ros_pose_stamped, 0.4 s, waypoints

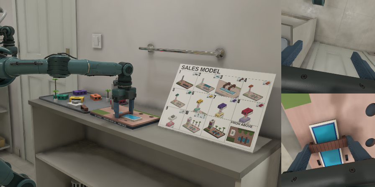R 461 -582 835, 0 0 -100, 100 -4 0, 77. L 324 262 985, 0 0 -100, 0 100 0, 110. Base. Camera -482 -1540 1216, 72 66 -21, 68 -74 2
right_pose: {position: {x: 0.4613, y: -0.5815, z: 0.8348}, orientation: {x: -0.722, y: -0.692, z: 0.000, w: 0.001}}
right_gripper: {position: 0.0774}
left_pose: {position: {x: 0.3237, y: 0.2620, z: 0.9853}, orientation: {x: 0.000, y: 1.000, z: -0.001, w: 0.000}}
left_gripper: {position: 0.1100}
base: {forward: 0.0000, left: 0.0000, turn_left: 0.000}

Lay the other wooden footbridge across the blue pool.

right_pose: {position: {x: 0.4613, y: -0.5815, z: 0.8348}, orientation: {x: -0.722, y: -0.692, z: -0.001, w: 0.001}}
right_gripper: {position: 0.0924}
left_pose: {position: {x: 0.3237, y: 0.2618, z: 0.9851}, orientation: {x: 0.000, y: 1.000, z: -0.001, w: 0.000}}
base: {forward: -0.0001, left: -0.0002, turn_left: 0.000}
